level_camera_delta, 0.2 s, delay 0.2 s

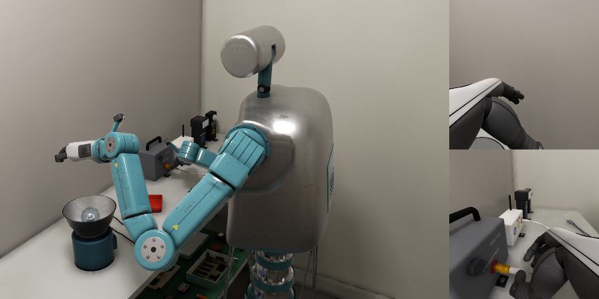R -166 821 1651, -55 76 35, 54 0 84, 10, tips 17 29 106, 17 65 108, 6 44 73. L -389 564 1189, -22 55 81, 97 1 26, 96, tips 15 12 123, 21 -106 124, 4 -106 125. Base. Camera 878, 1 41 91, 100 -4 0

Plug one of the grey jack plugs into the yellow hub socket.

R558476518502505502499t500500500i500500500m500500501 L500500500
